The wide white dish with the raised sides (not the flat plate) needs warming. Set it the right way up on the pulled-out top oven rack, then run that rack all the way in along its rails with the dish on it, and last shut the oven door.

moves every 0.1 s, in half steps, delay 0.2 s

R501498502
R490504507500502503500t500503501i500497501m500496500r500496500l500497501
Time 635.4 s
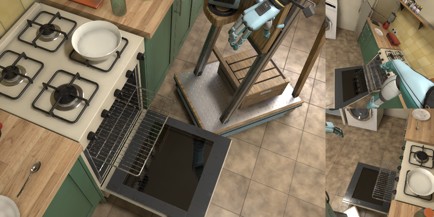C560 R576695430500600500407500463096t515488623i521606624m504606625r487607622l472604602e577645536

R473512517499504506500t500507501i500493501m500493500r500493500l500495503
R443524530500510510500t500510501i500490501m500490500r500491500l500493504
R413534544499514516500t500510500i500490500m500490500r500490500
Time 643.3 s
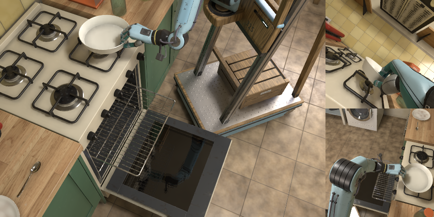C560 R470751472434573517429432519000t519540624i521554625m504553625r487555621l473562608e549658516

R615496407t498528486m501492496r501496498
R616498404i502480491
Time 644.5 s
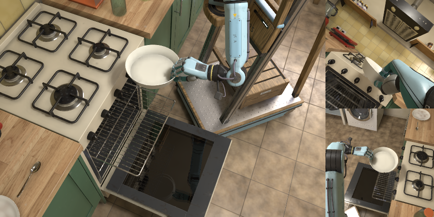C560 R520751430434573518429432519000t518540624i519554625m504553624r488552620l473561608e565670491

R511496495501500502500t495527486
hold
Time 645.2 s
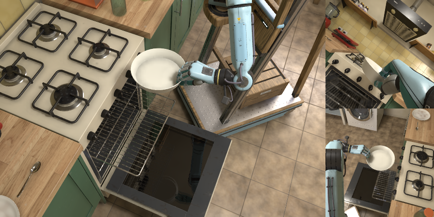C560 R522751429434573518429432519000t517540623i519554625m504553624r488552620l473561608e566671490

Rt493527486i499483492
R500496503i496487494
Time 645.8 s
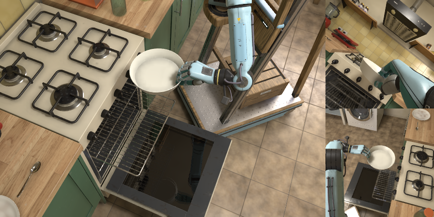C560 R521751429434573518430432519000t517540623i521555626m504553625r488554621l473562608e566671490

Rt493527487i499482492
R501500502
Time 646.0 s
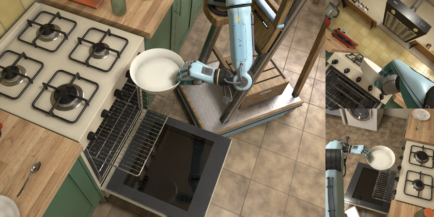C560 R521751429434573518430432519000t516540623i520555626m504553625r488554621l473561608e566671490

R501506502t494526487i500481492r501494497e507506500
R501514502e512514499
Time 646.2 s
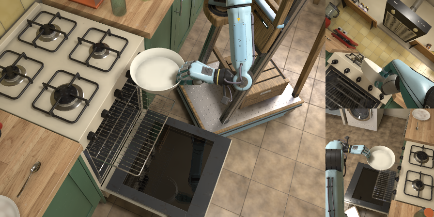C560 R521751429434573518430432519000t515540624i519555625m504553625r488554621l473561608e566671490

R501522502e514524500
R501530502t494528486i496487494e513532501
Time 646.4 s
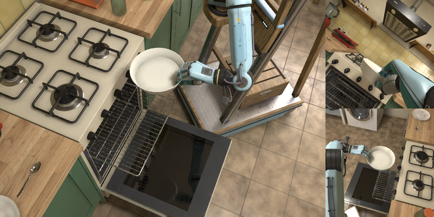C560 R521752429434573518429432519000t516539624i524554626m504553625r488554621l473562608e566672490

R501538502i496489495e512540499
R501548502i497487494e510548498
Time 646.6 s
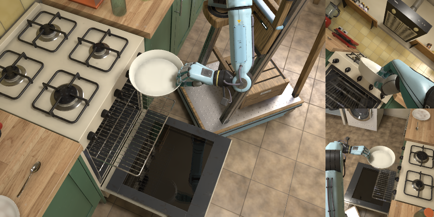C560 R521755429434573518429432519000t515539624i522554626m504553625r489554621l473562609e567674489

R501556502i498483493e509554496
R501564502e507558493
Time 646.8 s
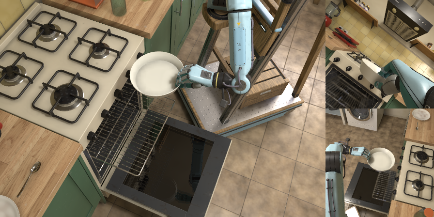C560 R521759429434573518429432519000t515539624i522555626m504553625r488554621l473562608e568678489

R501562502e505558494
R503560500t496527487i500482492e505556494
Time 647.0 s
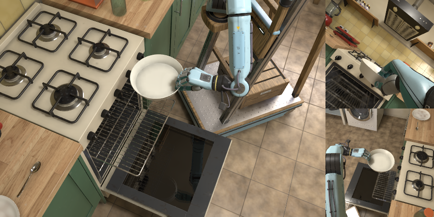C560 R521763429434573518429432519000t514539623i520555626m504553625r488554621l473562608e569682489

R501554502e505554497
R501552502e503554498
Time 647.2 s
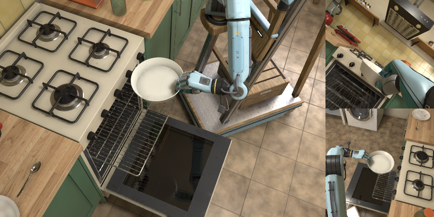C560 R521770429434573518429432519000t514539624i523554626m504553625r488554621l473562608e569687488

R501552502t496528487i496487495r500493496e502554499
R501554502e502554499
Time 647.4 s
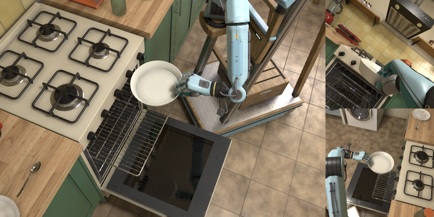C560 R521774429434573518429432519000t515538624i525553625m504553625r489555621l473563609e569691488

R501552502e502554499
R501552502t497528487i497483493m500496498e502554499
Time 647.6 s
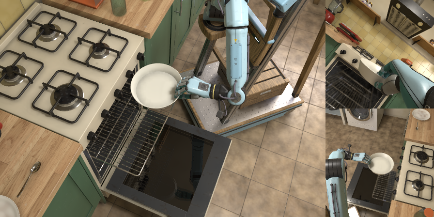C560 R521779429434573518429432519000t514539624i522555626m504553625r488554620l473562608e569696488

R501554502e502556499
R501554502e502556499
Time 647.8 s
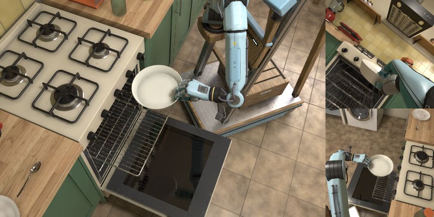C560 R521782429434573518429432519000t514539624i521555626m504553625r488554620l473562608e569700488

R501556502t499527487i500481491e500556497
R501554502e500554497
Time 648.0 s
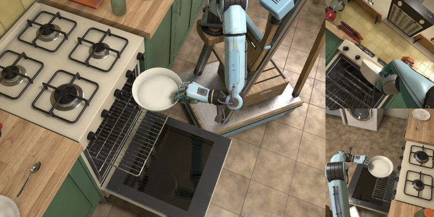C560 R521787429434573518429432519000t513539624i519555626m503553625r488554620l473561608e569704488

R503552500e500554497
R503552500e502554499
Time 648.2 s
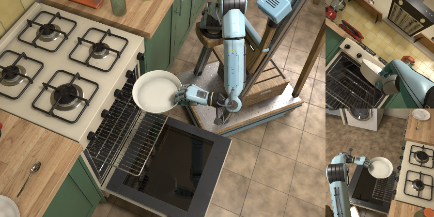C560 R521793429434573518429432519000t513539624i519554625m503553625r488554620l473561608e569709487

R503550500e502554499
R501550502e500554500
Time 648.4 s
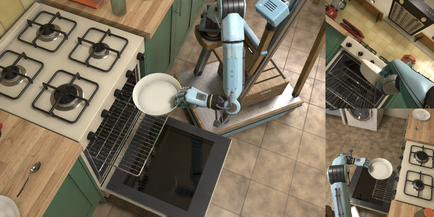C560 R521796429434573518429432519000t513539624i519554625m503553625r488554620l473561608e569713487

R501554502e502554499
R501554502e502554499
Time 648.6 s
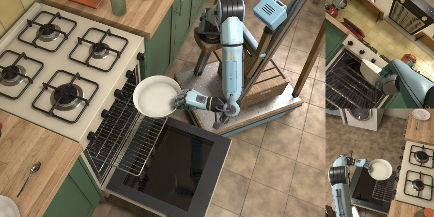C560 R521800429434573518429432519000t513539624i519554625m503553625r488554620l473561608e569717487

R501554502t500527488i500482493r501493496e502554499
R502552503e500554500
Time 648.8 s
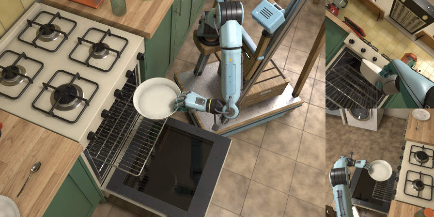C560 R521806429434573518429432519000t513539624i519554625m503553625r488554620l473561608e569722487

R502554503e500556500
R501556502i502480491e499558498
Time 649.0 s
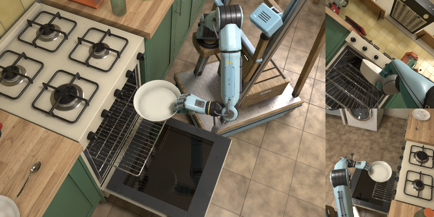C560 R521810429434573518429432519000t513539624i517555626m503552625r488553619l473561608e569726487

R501556502e500558497
R501552502e502556499
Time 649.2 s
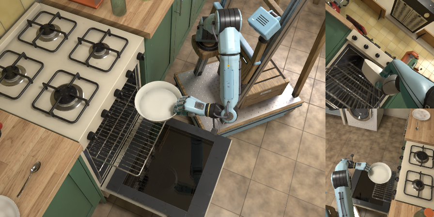C560 R521815429434573518429432519000t513539624i520555626m503552625r488552619l473561608e569731487

R503552500t500528487i499483493r501495497e502554499
R503552500i499485494e502554499
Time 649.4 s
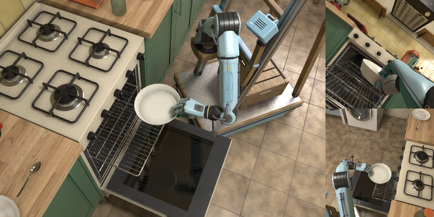C560 R521819429434573518429432519000t514538624i521554626m503552625r488554620l473562608e569735486

R503554500i499484493e500554497
R501550502e500552500
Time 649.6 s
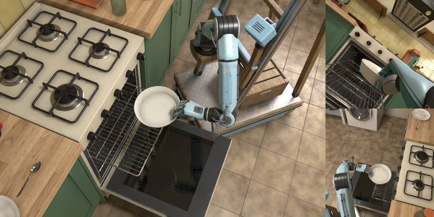C560 R521823429434573518429432519000t514539624i521555626m503552625r488554620l473561608e569739486

R501550502e500554500
R501550502e500554500
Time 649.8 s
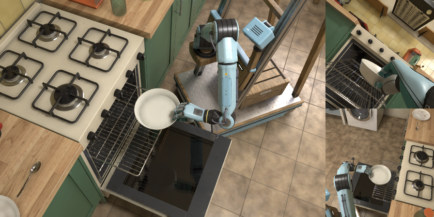C560 R521828429434573518429432519000t514539624i521554626m503553625r488554620l473562608e569744486

R503552500e502556499
R503554500e502556499
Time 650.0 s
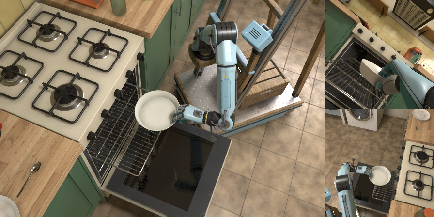C560 R521833429434573518429432519000t514539624i521554626m503553625r488554620l473562608e569748486

R503554500e502556499
R501554502t501528487m501496498e502556499
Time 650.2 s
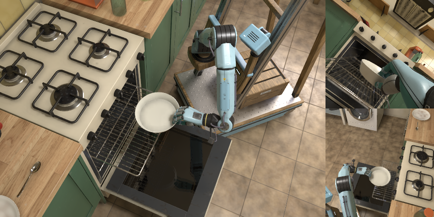C560 R521836429434573518429432519000t514539624i521554626m503553625r488554620l473562608e569752486

R502552503e503554500
R502548503e504552502
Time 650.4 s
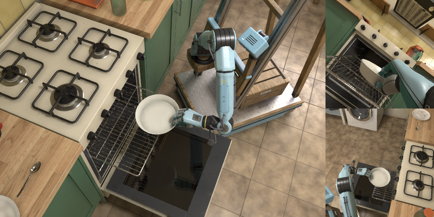C560 R521841429434573518429432519000t514539624i521554626m504553625r488554620l473562608e569757486

R504542502e503550505
R501532502e503542505
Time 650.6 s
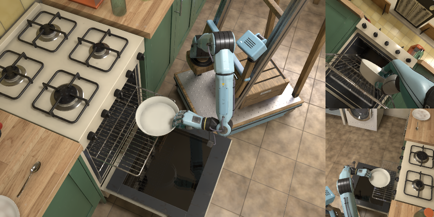C560 R521845429434573518429432519000t514539624i521554626m504553625r488554620l473562608e569761486

R501524502e505532504
R503514500t502528487e506520501
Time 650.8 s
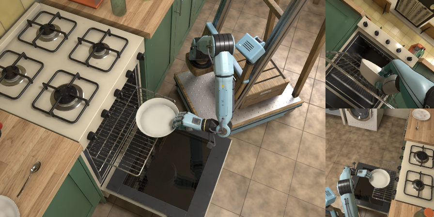C560 R521849429434573518429432519000t514539624i521554626m504553625r488554620l473562608e569765486

Re507510500
hold
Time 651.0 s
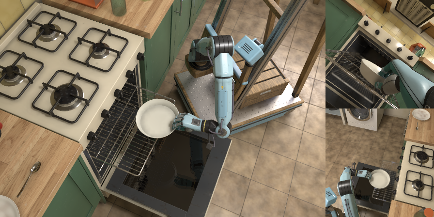C560 R521850429434573518429432519000t514539624i521555626m504553625r488554620l473562608e569767487

hold
R479500505501500504500
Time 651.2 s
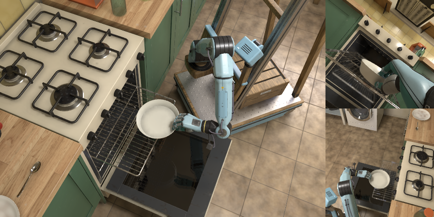C560 R521851429434573518429432519000t514539624i521555626m504553625r488554620l473562608e570767487

R456504511499500506500
R428510516497500507500
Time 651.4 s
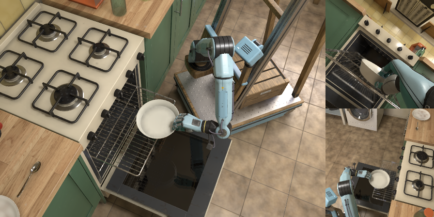C560 R521851429434573518429432519000t514539624i521555626m504553625r488554620l473562608e570767487

R412514518497500507500
R403514519499500508500
